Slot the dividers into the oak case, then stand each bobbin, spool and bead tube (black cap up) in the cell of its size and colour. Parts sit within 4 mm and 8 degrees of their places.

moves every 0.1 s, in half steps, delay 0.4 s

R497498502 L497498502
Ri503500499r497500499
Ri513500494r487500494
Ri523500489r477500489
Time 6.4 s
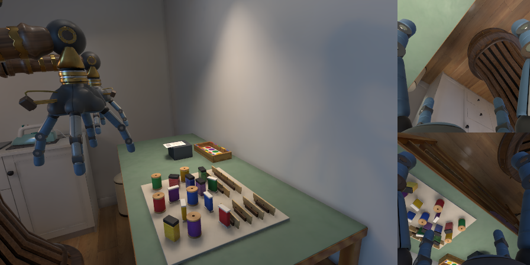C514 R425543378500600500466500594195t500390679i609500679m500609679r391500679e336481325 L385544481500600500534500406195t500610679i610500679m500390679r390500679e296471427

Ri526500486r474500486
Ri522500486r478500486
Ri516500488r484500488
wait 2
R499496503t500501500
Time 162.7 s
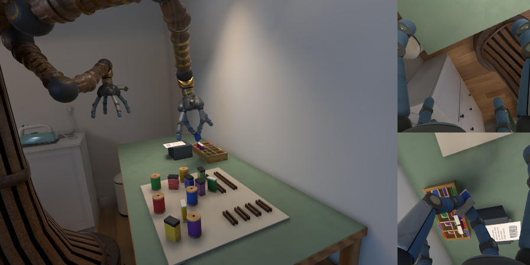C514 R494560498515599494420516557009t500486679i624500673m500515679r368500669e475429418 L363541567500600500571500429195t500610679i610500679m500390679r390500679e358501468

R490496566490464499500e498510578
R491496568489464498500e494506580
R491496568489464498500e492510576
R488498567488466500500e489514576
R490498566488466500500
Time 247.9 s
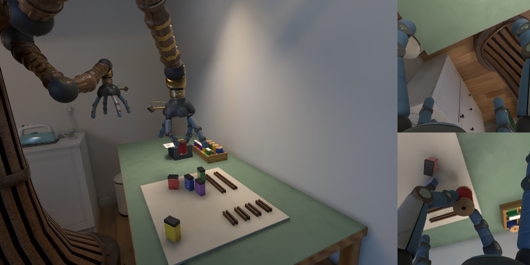C514 R481559458502600504563496577033t500473679i632500669m500527680r376500673e459423377 L363541567500600500571500429195t500610679i610500679m500390679r390500679e358501468

R524496604503498498500
R524498604503500498500e527528583
R526498602503500498500e524524585
R526496602e519528585
R526496602502500496500e514528581
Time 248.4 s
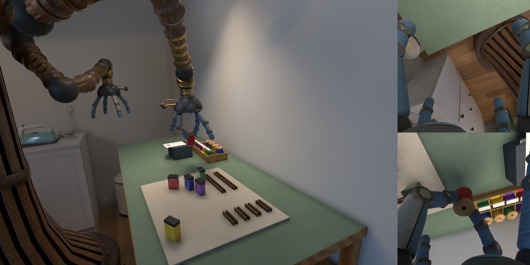C514 R489559490502600507563493577033t500473679i632500669m500526680r376500673e472431402 L363541567500600500571500429195t500610679i610500679m500390679r390500679e358501468

R524498604505500497500e511528583
R524496604505498497500
R526496602
R526500602503500498500e500536595
R525506601e493532593
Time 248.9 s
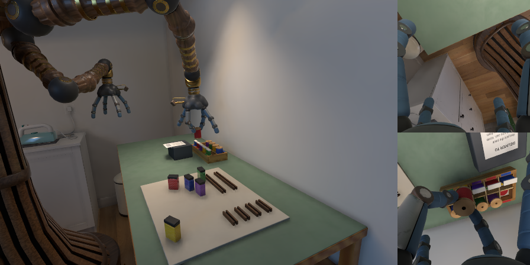C514 R496559516503600508563491577033t500473679i632500669m500527680r376500673e476436422 L363541567500600500571500429195t500610679i610500679m500390679r390500679e358501468

R518524583502500496500
R514540562
R506546532502500496500
R503538508
R500522496
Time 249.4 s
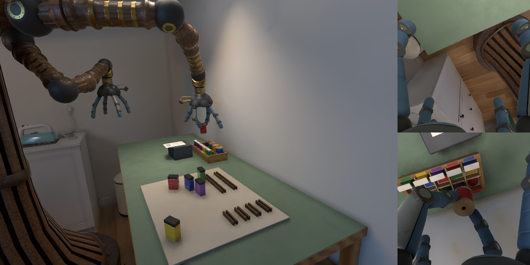C514 R504560545503599511562489577033t500473679i632500669m500527680r376500673e476444446 L363540567500600500571500429195t500610679i610500679m500390679r390500679e358501468

R498504497
hold
hold
R497514499500500500500e497512509
R496530500e495524518
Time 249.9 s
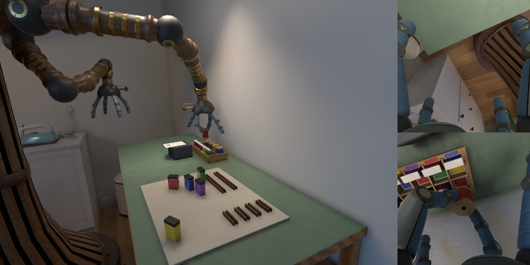C514 R506571553505599512562488577033t500473679i632500669m500527680r376500673e474454456 L363541567500600500571500429195t500610679i610500679m500390679r390500679e358501467

R496536500e494532520
R496532500500500500500e493530514
R496520498e495522510
R494508494
R494504494
